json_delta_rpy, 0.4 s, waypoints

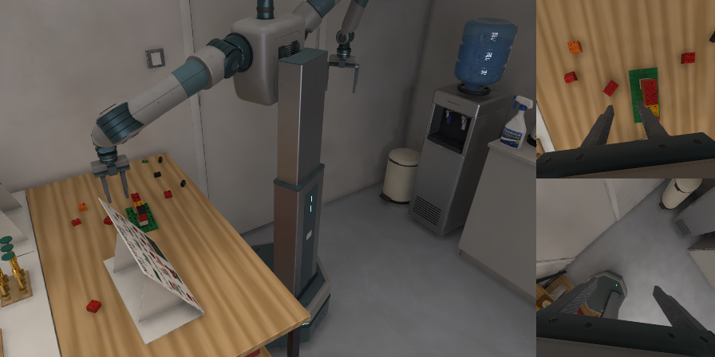R -43 -537 327, 0 0 -100, -95 -31 0, 128. L 391 543 127, 0 0 -100, -46 -89 0, 54. Base. Camera -820 1315 1030, 46 -71 -53, -84 -55 0

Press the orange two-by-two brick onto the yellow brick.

{"right": {"position": {"x": 0.4, "y": -0.4, "z": -0.3}}, "left": {"position": {"x": 164.4, "y": 26.4, "z": -57.3}, "rotation": {"roll": 0.1, "pitch": 0.0, "yaw": 1.9}}, "base": {"forward": -0.1, "left": 0.1, "turn_left": 0.0}}
